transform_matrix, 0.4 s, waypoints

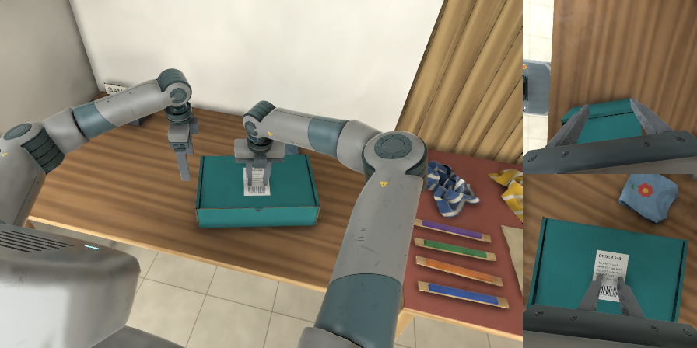R 715 -33 101, 18 5 -98, 29 -96 0, 35. L 698 177 134, 4 1 -100, 96 28 4, 96. Base. Camera 12 -185 840, 70 14 -70, 23 -97 3
right matrix: 0.941 0.289 0.175 0.715 0.284 -0.957 0.053 -0.033 0.183 0.000 -0.983 0.101; gripper: 0.035
left matrix: -0.282 0.959 0.036 0.698 0.959 0.282 0.006 0.177 -0.004 0.036 -0.999 0.134; gripper: 0.096
base: 0.000 0.000 0.000

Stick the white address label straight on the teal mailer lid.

right matrix: 0.944 0.286 0.166 0.701 0.282 -0.958 0.052 -0.036 0.174 -0.003 -0.985 0.095
left matrix: -0.281 0.959 0.039 0.698 0.960 0.281 0.007 0.177 -0.005 0.039 -0.999 0.134
base: 0.000 -0.001 0.000
